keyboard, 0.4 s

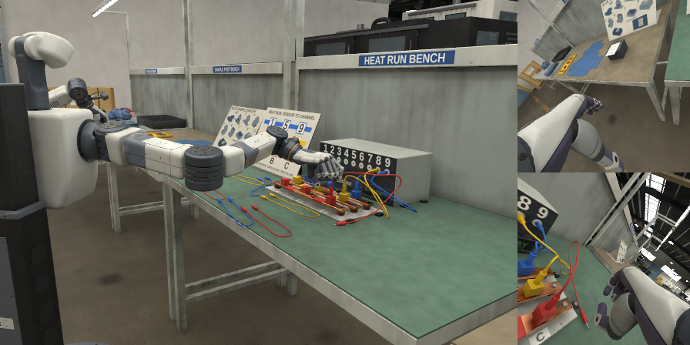R 216 320 1161, 40 89 -22, 79 -46 -40, 6, tips 17 32 106, 18 62 108, 6 43 74, -10 40 66, -22 39 59. L -680 249 1722, 0 100 0, -16 0 -99, 96, tips 15 12 123, 21 -106 124, 4 -106 125, -13 -107 122, -28 -104 102. Base. Camera 1252, 0 23 97, 100 0 0

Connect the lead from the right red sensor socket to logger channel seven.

R> d2 f27 s15 i20 e18 l2 x1
